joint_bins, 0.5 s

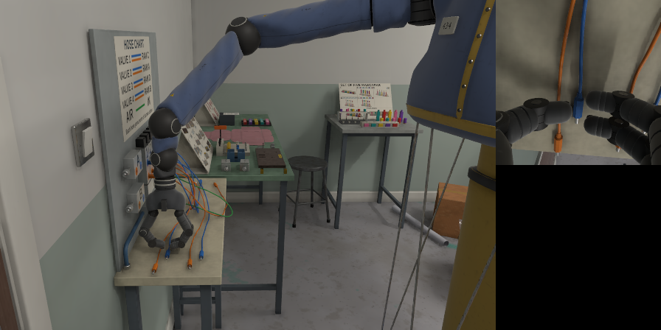R joints 81 31 -118 75 -49 5 -36, 864 -230 22, 2 17 -99, -99 15 0, 13, tips 0 -18 159, 15 17 160, -15 17 160. Torso joints 913. Base. Camera 870 772 606, -22 -92 -32, -97 23 1

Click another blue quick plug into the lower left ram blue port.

123 126 128 123 131 128 128 22 128 128 128 128 128 128 128 128 128 128 128 128 128
